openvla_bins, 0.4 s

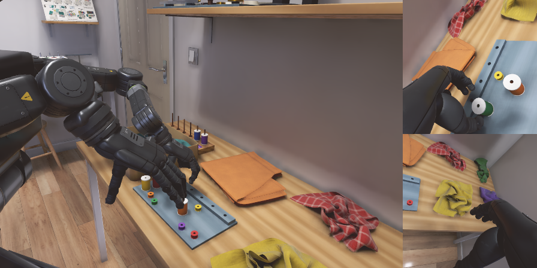R -100 110 483, -3 92 38, 99 -2 14, 96, tips 15 -12 123, 21 106 124, 4 106 125, -13 107 122, -28 104 102. L -65 146 893, -3 92 39, -100 -1 -6, 48, tips 15 -15 125, 24 -78 126, 6 -78 126, -10 -40 66, -21 -39 60. Base. Camera 559, 3 -92 -38

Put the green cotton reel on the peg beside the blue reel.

128 128 128 128 128 128 255 128 128 128 128 128 128 128 128 128 128 128 128 128 128 128 128 129 129 128 128 128 128 128 128 128 128 128 128 128 128 128 128 128 128 128 128 128 128 128 128
